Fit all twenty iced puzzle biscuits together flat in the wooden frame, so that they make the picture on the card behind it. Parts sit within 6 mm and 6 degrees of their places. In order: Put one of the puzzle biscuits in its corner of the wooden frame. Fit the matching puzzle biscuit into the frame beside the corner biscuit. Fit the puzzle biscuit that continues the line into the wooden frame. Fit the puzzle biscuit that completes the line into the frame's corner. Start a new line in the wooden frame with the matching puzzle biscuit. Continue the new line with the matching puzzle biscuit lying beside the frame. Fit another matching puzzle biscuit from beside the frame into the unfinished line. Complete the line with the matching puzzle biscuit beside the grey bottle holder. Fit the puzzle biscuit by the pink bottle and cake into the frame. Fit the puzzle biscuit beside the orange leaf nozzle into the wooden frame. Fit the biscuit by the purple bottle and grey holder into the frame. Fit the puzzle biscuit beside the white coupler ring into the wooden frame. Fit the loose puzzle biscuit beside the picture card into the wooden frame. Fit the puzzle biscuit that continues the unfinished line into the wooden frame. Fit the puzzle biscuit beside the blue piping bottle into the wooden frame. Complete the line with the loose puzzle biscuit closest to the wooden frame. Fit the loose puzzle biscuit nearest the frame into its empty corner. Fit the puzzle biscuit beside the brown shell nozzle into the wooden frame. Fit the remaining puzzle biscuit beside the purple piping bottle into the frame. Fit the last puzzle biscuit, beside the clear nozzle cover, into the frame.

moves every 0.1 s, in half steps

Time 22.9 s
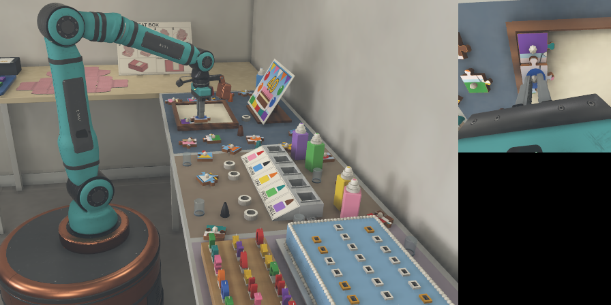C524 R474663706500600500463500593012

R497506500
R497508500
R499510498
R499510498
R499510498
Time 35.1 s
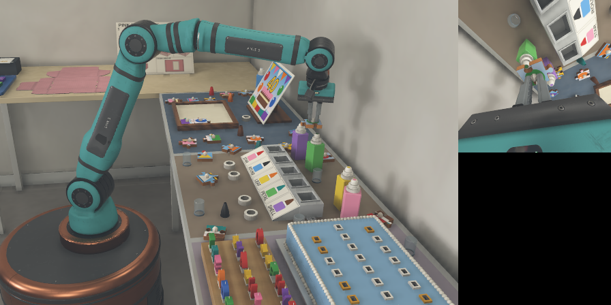C524 R569629616505597523402500521012

R411482598500538500500
R411484598500538500500
R412488600503538500500
R412490600502540499500
R412494600502540499500
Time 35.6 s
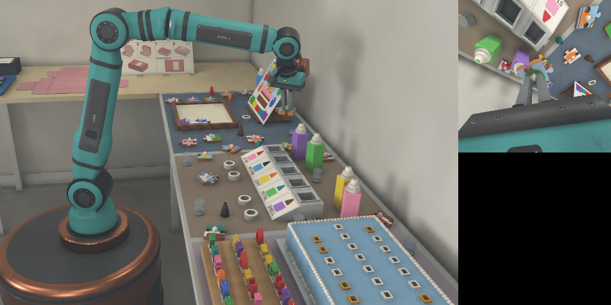C524 R550627638512597521413500549012

R411496601500540500500
R411498598501540502500
R411500598500540500500
R411502598502540499500
R410504600502538499500
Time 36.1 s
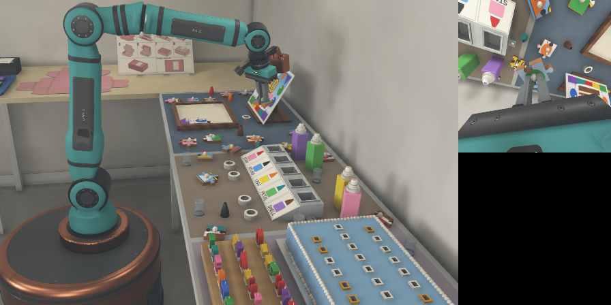C524 R531627660518597516432500573012

R411506598502538499500
R411510598500538500500
R411514598501538502500
R413520597501538502500
R414526596503538500500
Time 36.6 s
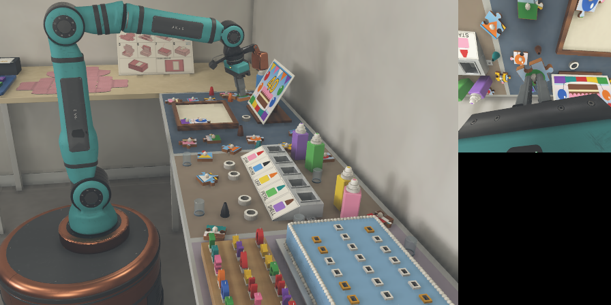C524 R512630681521597510456500590012

R413534594500536500500
R416542592500534500500
R420554587500534500500
R427566579503532500500
R437578566503530500500
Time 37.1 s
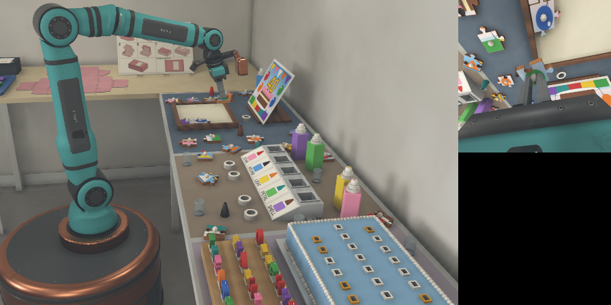C524 R495640701524597504481500598012

R451586551501526502500
R468584534500522500500
R482576519500518500500
R490560507
R496546501
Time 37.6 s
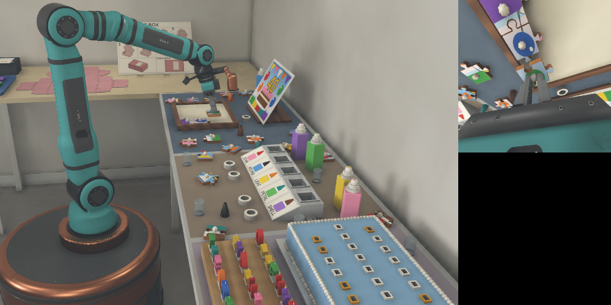C524 R488658709524597500497500600012

R499526498
hold
hold
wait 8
R500498497
hold
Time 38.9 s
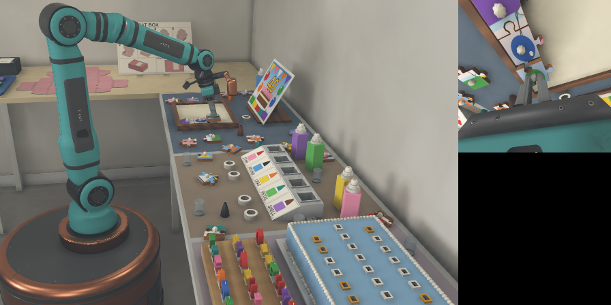C524 R488662709524597501497500600012

hold
hold
R499500498
hold
R499504498
R499506498500500500496
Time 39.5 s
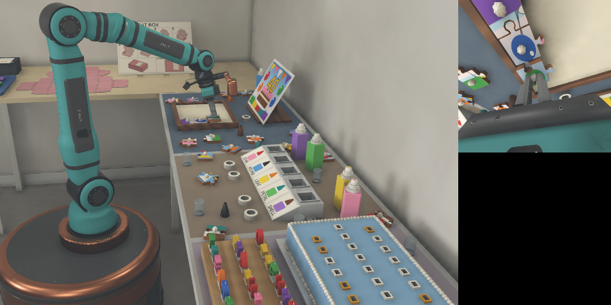C524 R488662708524597501497500600012

R499508498500500500508
R499510498
R499510498
R499510498
R500508500
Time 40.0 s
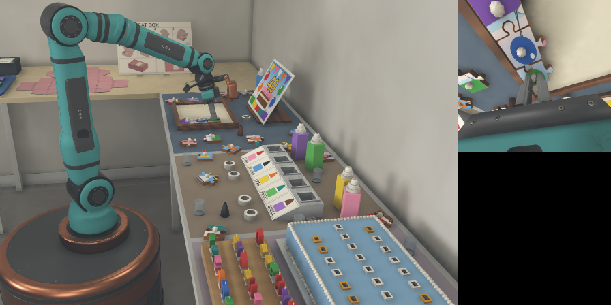C524 R488665708524597501497500600012

R499506498
R497504500
R497502500
hold
R499498498
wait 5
R500498500500500500515
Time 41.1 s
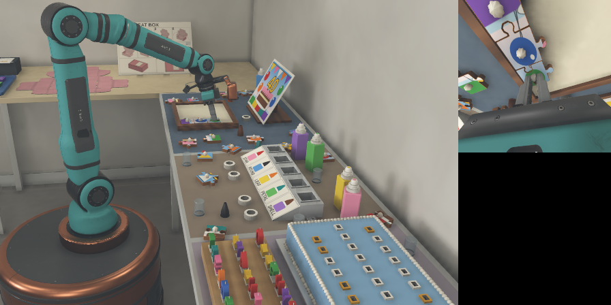C524 R488666708524597501497500600012

hold
hold
hold
hold
R497484500
R499466498500502500500
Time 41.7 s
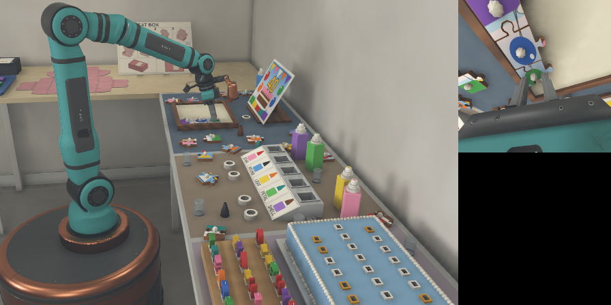C524 R488665708524597500497500600027

R502440496501510502500
R509422496501522502500
R523412491501532504500
R540410487501540504500
R558420484500544507500
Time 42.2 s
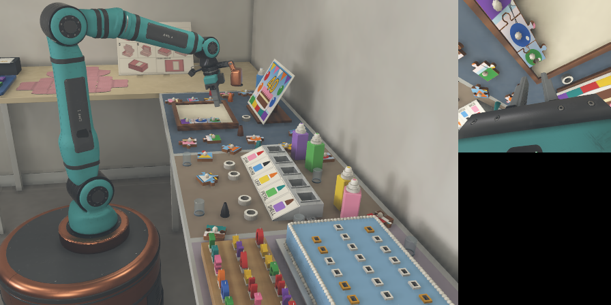C524 R493648707521598497517499598027

R570432483500546507500
R577450480500544507500
R582460479502544506500
R583470478504544505500
R582476479504544505500
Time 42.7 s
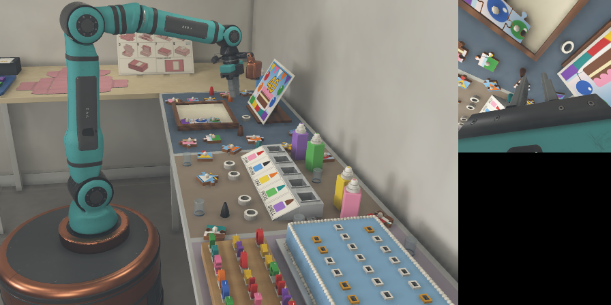C524 R510638703514599493550499587027

R582484479504544505500
R583488481504544505500
R583492481504546505500
R583494481504546505500
R583496481504544505500
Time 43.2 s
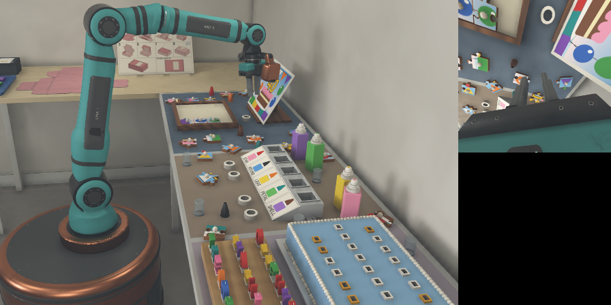C524 R529636699507599492576500565027

R583498481504544502500
R583498481504544502500
R583498481504544502500
R586498481505544504500
R588498482507544502500
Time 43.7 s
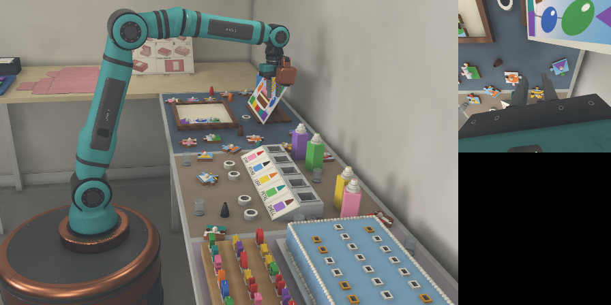C524 R547636695502600494593500536027

R593498481506544501500
R595498480506546501500
R595510480506544501500
R591530482507544500500
R569556486506538498500
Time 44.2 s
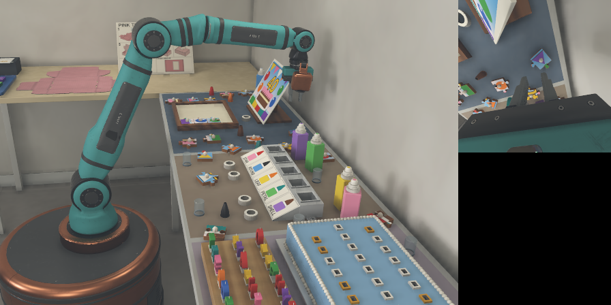C524 R568640690500600499600500503027

R541580492504530499500
R515586496502518499500
R503582500
R498564501
R498548501
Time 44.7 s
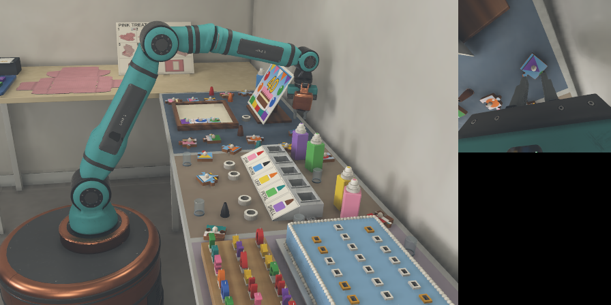C524 R572657690500600500600500492027

R497528502
R497514500
hold
R497498500
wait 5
R497496502
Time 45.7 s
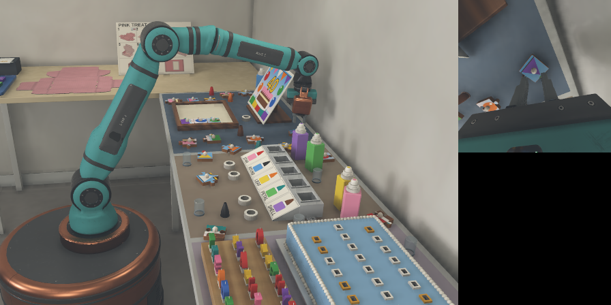C524 R572660690500600500600500492027

hold
hold
hold
R497506502
R497516502
R497526502
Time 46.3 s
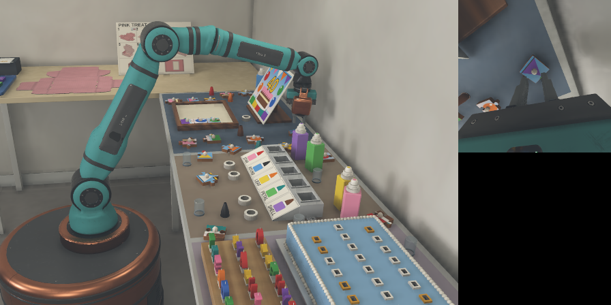C524 R572661690500600500600500492027

R497532502
R497532502
R497530502
R498522501
R497514500
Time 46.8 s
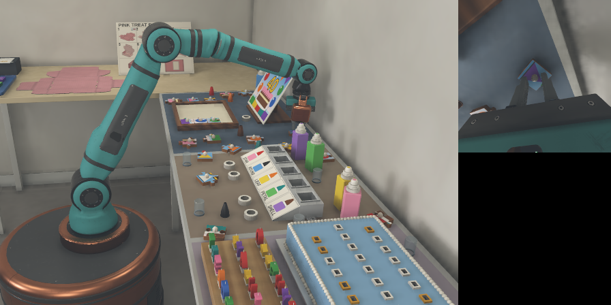C524 R572668690500600500600500492027

R497506500
hold
hold
R498498501500500500484
hold
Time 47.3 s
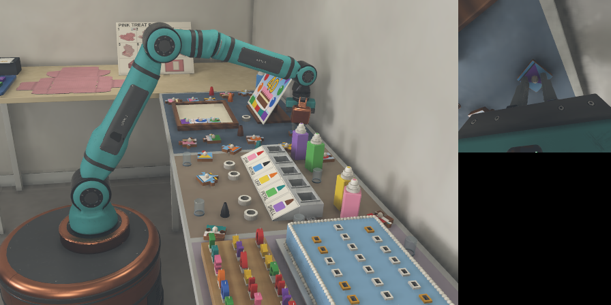C524 R572670690500600500600500492014

hold
R497498500500500500497
hold
hold
R498498501500500500496
R498498501500500500508
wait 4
R497474500
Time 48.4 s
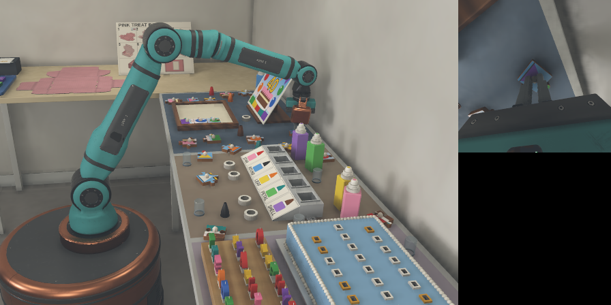C524 R572670690500600500600500492012

R497446500
R497406500
R497378500
R498356501500498500500
R496348501500492500500
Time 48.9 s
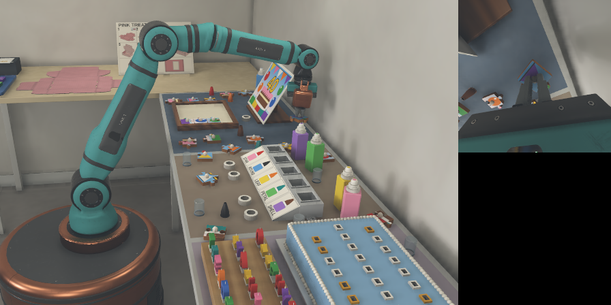C524 R572650690500600500600500493012

R494370502500472500500
R487398502500452500500
R478428507500438500500
R466446511502432499500
R452462513502432499500
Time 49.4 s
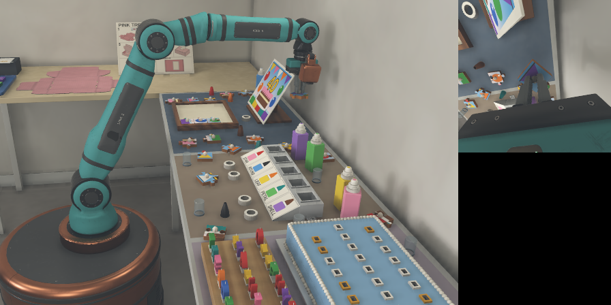C524 R569629691500600500596500526012

R446478515500432500500
R444488515500432500500
R442494516500432500500
R444496515500432500500
R445496516500432500500
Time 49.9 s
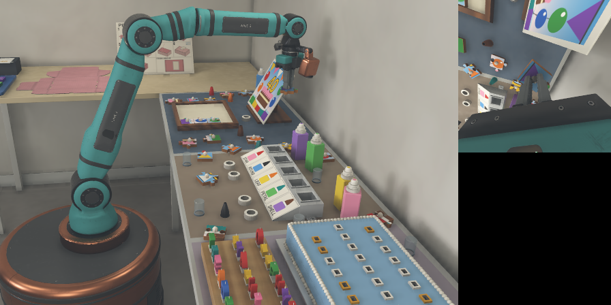C524 R557626694500600500571500571012

R446496515500432500500
R446496515500432500500
R446498515500430500500
R446496515502430499500
R449498515502432499500
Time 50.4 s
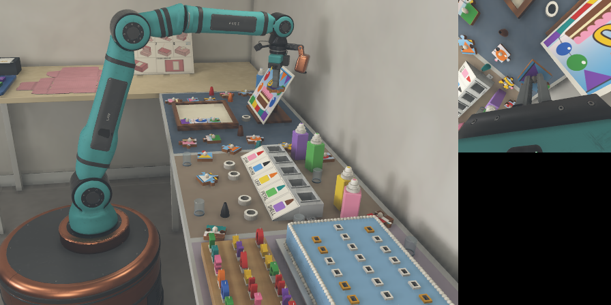C524 R546627698500600500525500597012

R448496514502432499500
R450498513500432500500
R451498514500432500500
R451498514500432500500
R451498514500432500500
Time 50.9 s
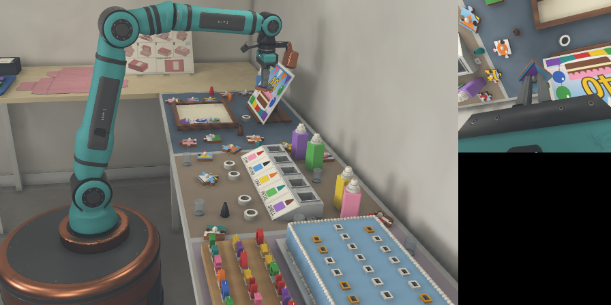C524 R535627701500600500474500596012

R450498513500432500500
R450500513500432500500
R451504514500432500500
R451504514500430500500
R451508514500430500500
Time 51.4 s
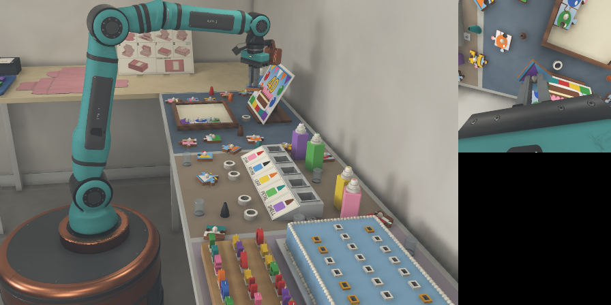C524 R525627704500600500429500570012

R451508514500432500500
R451512511500432500500
R454514512501432502500
R454520512501432502500
R454520512500432500500
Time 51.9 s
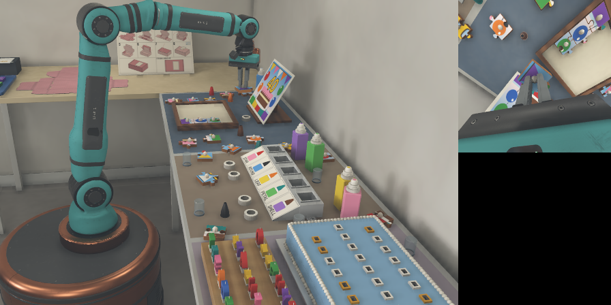C524 R515631707500600500403500525012

R456526511500432500500
R458530511500432500500
R461534511500432500500
R463538510500432500500
R468542507500432500500
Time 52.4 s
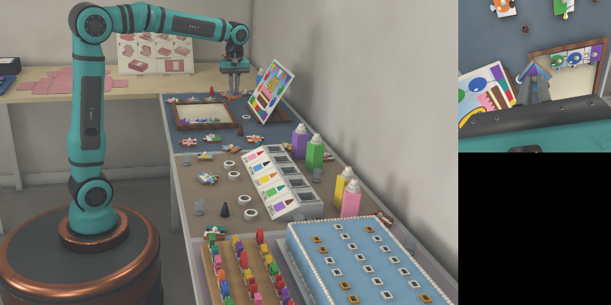C524 R506638709501600500404501473012

R472548506500430500500
R476550505500430500500
R479552505500432500500
R484554505501436502500
R487554502501440502500
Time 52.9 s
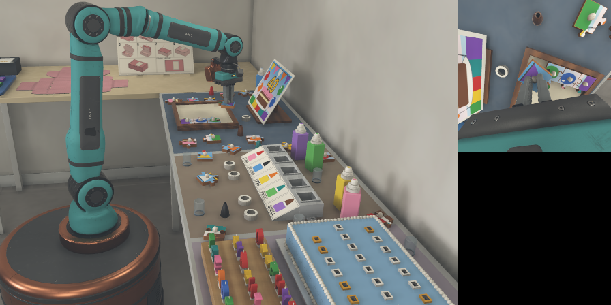C524 R501650711500600500430500429012

R493550500500446500500
R494544499500456500500
R497540500500472500500
R497538500500486500500
R499528498
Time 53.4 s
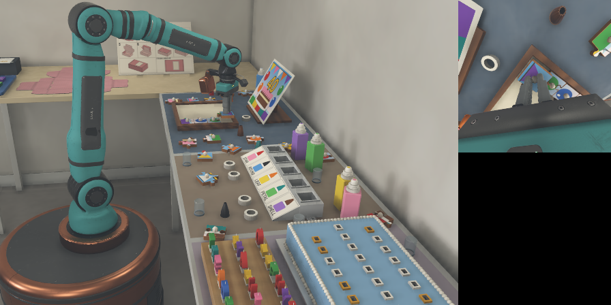C524 R500660711500600500454500411012

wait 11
R499498498
hold
hold
R499500498
R499502498
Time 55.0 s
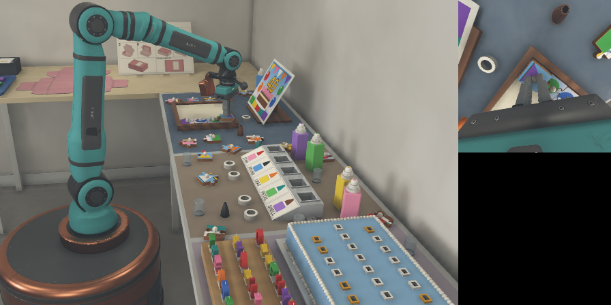C524 R500662711500600500454500411012

R498504497
R498508497
R499510498
R497510500
R497510500
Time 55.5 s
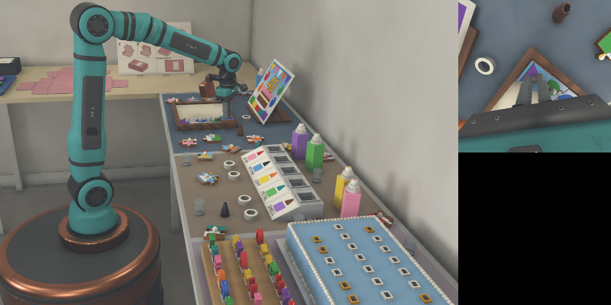C524 R500664710500600500454500411012

R499510498
R499508498
R500506500
R499502498
hold
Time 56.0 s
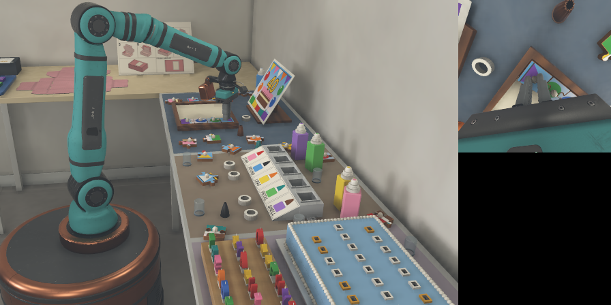C524 R500666711500600500454500411012

R499498498
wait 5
R499498498500500500515
hold
hold
hold
R499494498
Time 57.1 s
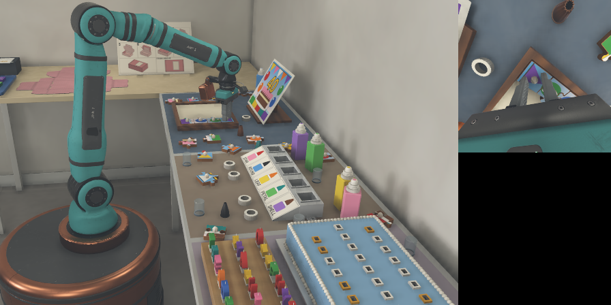C524 R500666710500600500454500411027

R499478498
R498458491
R497450462500504500500
R495452426500510500500
R495464392500514500500
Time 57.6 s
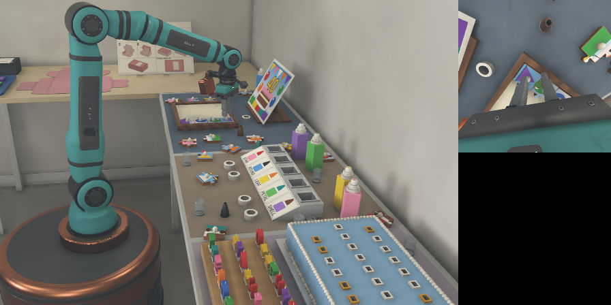C524 R500658703500600500451500413027

R493474373500516500500
R494482365500516500500
R495486362499518498500
R495490359497520500500
R494492358497520500500
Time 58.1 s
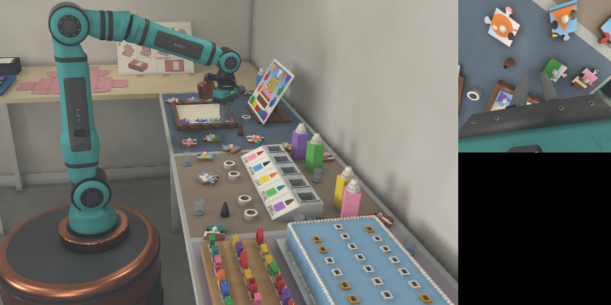C524 R499655673500600501440501420027

R494494358498520501500
R494494358500520500500
R493494360497522500500
R492494359497522500500
R492496359497522500500
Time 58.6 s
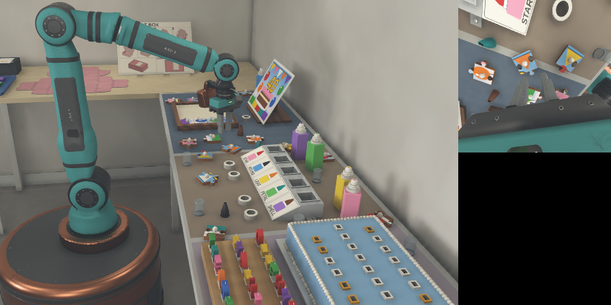C524 R498654643500600501428501430027

R494496358497522500500
R495498359497522500500
R495498359497522500500
R494498358498522501500
R494498358498524501500
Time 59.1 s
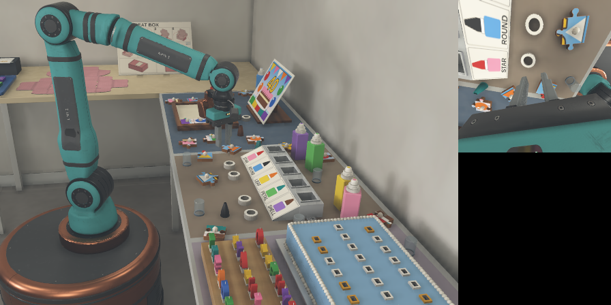C524 R497654612500600501418501443027

R494498358497524500500
R495500359497524500500
R494500358497522500500
R494498358497522500500
R494498358497522500500
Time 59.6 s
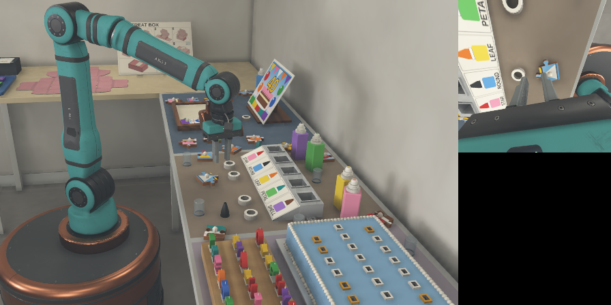C524 R496654582500600501409501458027

R493500360498522501500
R495500359498522501500
R495502359498520501500
R494500358497520500500
R492502359497520500500
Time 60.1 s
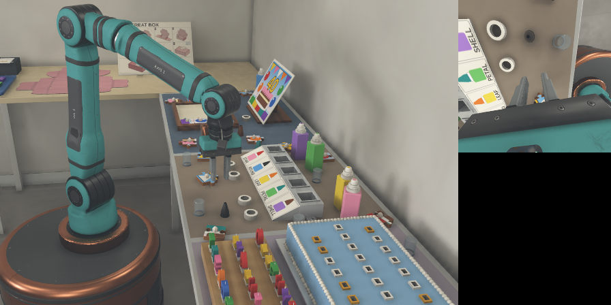C524 R495654551500600501404500473027

R494502358497520500500
R495502359498518501500
R496504364498518501500
R495506372500516500500
R495508389499514498500
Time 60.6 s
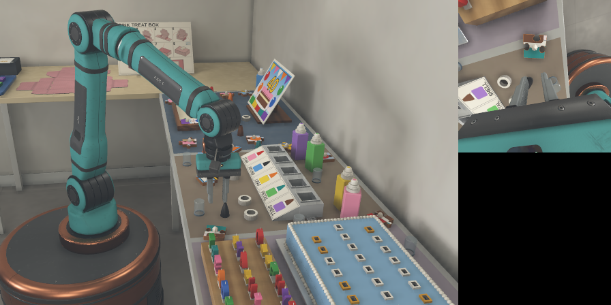C524 R494655522500600501401500486027

R495510409497510500500
R496518441497506500500
R497526470
R499520488
hold
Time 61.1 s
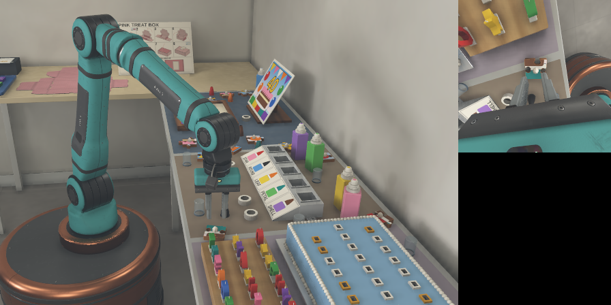C524 R494660512500600500401500490027

hold
hold
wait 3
R496508501
R493518500
R493528500
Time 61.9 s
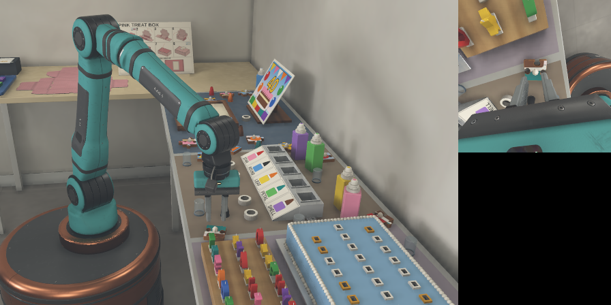C524 R494662512500600500401500490027

R494532499
R496534501
R497530500
R497522500
R497514500
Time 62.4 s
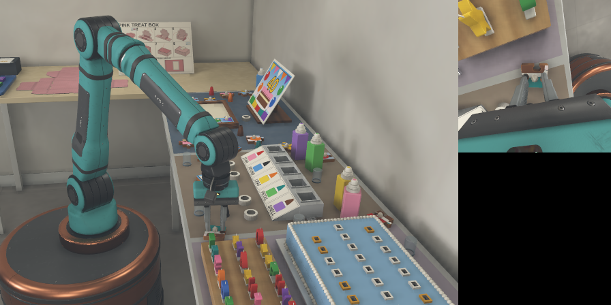C524 R493669512500600500401500490027

R497508502
hold
R498500501
hold
R499498498500500500483
R497496500
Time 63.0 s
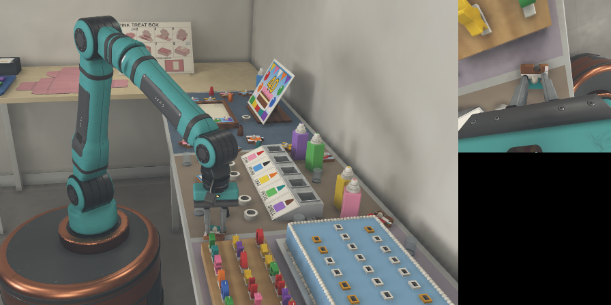C524 R493670512500600500401500490023

hold
hold
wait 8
R497478502
R498456504
R496428511500498500500
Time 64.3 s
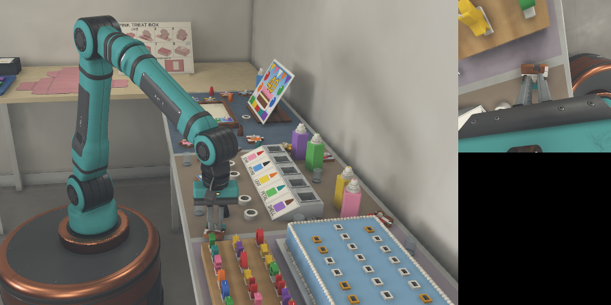C524 R493667512500600500401500490012

R493418525500494500500
R487430560500486500500
R482450596500478500500
R477470624500474500500
R476480632500470500500
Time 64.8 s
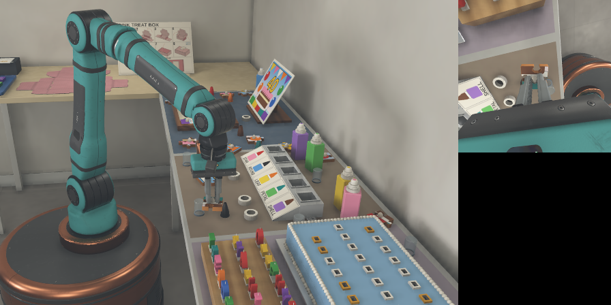C524 R491654526500600500402500479012

R475486633502468499500
R475490633502466499500
R475490633502466499500
R476492635500466500500
R476492635500464500500
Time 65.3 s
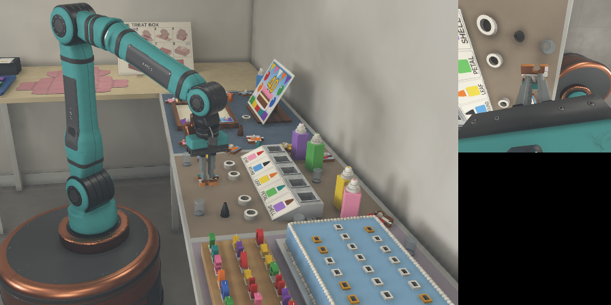C524 R486652555500600499411500455012

R476494635501464502500
R476494635503462500500
R476496635503462500500
R473496635502462499500
R473496635502462499500
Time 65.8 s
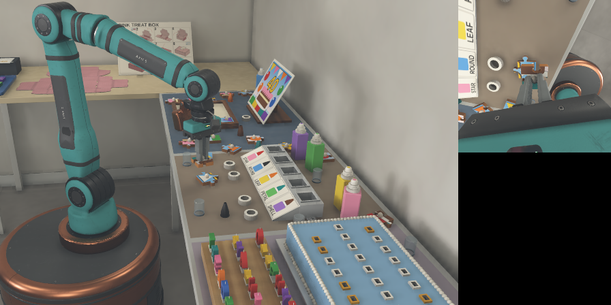C524 R481652585500600499427499432012

R474496636502460499500
R476498635503460500500
R476498635501460502500
R476498635501460502500
R476496635502460499500
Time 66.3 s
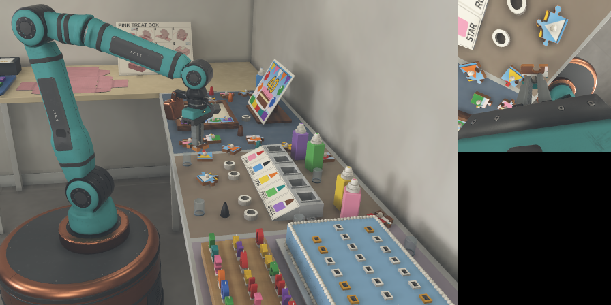C524 R476652614500600499450499413012

R476498635503460500500
R476498635503460500500
R479498635503460500500
R477500634503460500500
R476500635503460500500
